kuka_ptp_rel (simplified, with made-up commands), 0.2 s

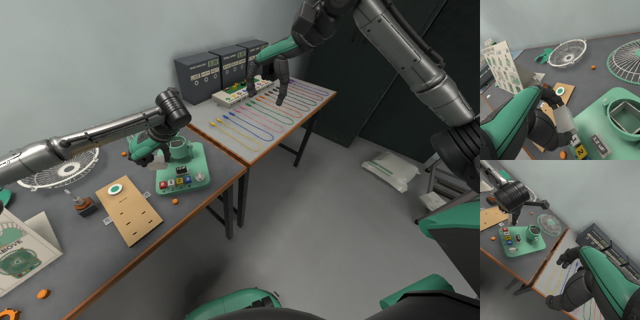R joints 74 60 -42 108 83 -84 7, 501 -221 328, 1 0 -100, 82 58 0, 62, tips 15 8 125, 24 85 126, 7 86 126, -10 40 66, -21 39 59. L joints 84 19 -86 85 50 -114 142, 543 99 142, 16 -2 -99, -17 -98 0, 47, tips 15 -15 124, 24 -77 125, 6 -77 125, -10 -43 56, -22 -41 51. Torso joints 276. Base. Camera 120 -26 531, 65 -23 -72, -30 -95 3

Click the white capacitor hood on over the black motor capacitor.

R: PTP_REL {A1 0.29, A2 -0.12, A3 0.05, A4 -0.05, A5 0.04, A6 -0.25, A7 0.07}
R: GRIP(62.2)
L: PTP_REL {A1 -0.59, A2 -9.98, A3 -2.16, A4 -13.93, A5 1.19, A6 1.81, A7 3.47}
L: GRIP(32.0)
SET_torso({t1 -1.5})
